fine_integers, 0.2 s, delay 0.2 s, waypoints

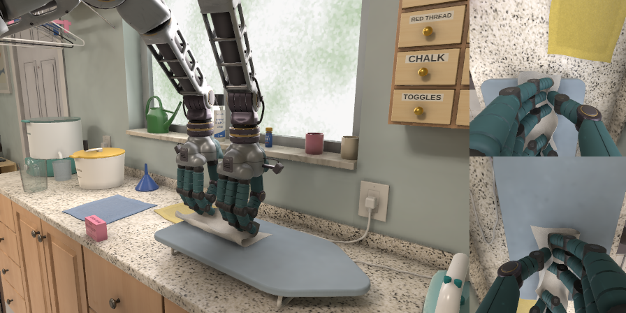R 748 -148 112, 4 0 -100, -100 1 -4, 0, tips 0 -5 231, 37 17 233, 0 23 235, -37 6 233. L 757 36 111, 3 0 -100, 100 0 3, 0, tips 0 13 232, 37 -2 233, 0 -14 236, -37 -2 233. Camera 34 -709 485, 75 63 -20, 65 -76 0
74815,-14782,11155,-21955,22077,-339,0,0,-536,23098,3685,1737,23339,0,2274,23465,-3685,586,23296,75713,3585,11106,22112,22030,269,0,0,1283,23227,3685,-164,23337,0,-1412,23584,-3685,-162,23323

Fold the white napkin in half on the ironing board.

75292,-14937,10610,-21868,21981,-556,0,0,-69,22878,3685,1704,23325,0,1810,23335,-3685,629,23332,76178,3635,10521,21988,21928,373,0,0,428,22871,3685,-170,23365,0,-624,23313,-3685,-142,23316
